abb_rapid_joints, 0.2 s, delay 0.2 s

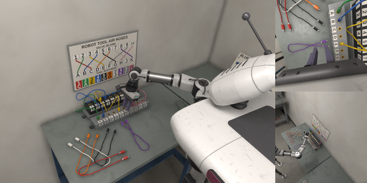R joints 45 100 -89 96 -69 81 -50, 762 83 153, -4 24 -97, 99 17 0, 24. Torso joints 620. Base. Camera -142 542 1025, 69 -41 -60, -47 -88 6
MoveAbsJ [45.2,100.0,-89.0,95.6,-69.3,80.7,-50.2], vmax, fine, tool0;
g_MoveTo 24.2;
Set_torso [619.7];
Set_base [0.0,0.0,0.0];

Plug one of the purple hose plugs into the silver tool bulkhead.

MoveAbsJ [40.8,100.5,-91.6,94.5,-75.3,86.4,-74.9], vmax, fine, tool0;
Set_base [0.1,-0.1,0.0];
